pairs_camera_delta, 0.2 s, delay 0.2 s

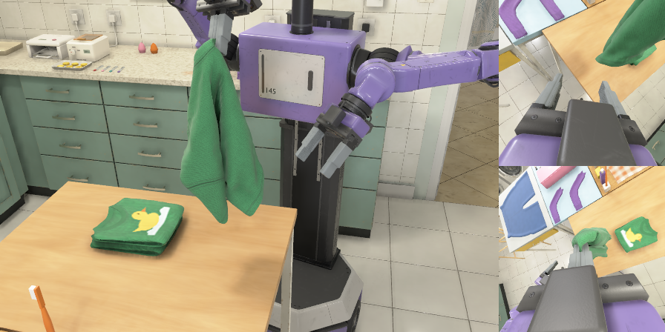R -60 -227 888, -11 98 -14, -86 -2 50, 3. L 136 -8 961, -59 81 4, -53 -42 74, 72. Base. Camera 1504, -2 -87 -49

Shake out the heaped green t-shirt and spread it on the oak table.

R: position x=-7 y=+8 z=-8 rotation rx=+1.0 ry=+20.6 rz=-1.0 grip=-3 | L: position x=-13 y=+5 z=+12 rotation rx=-4.1 ry=+1.2 rz=+13.4 grip=-3
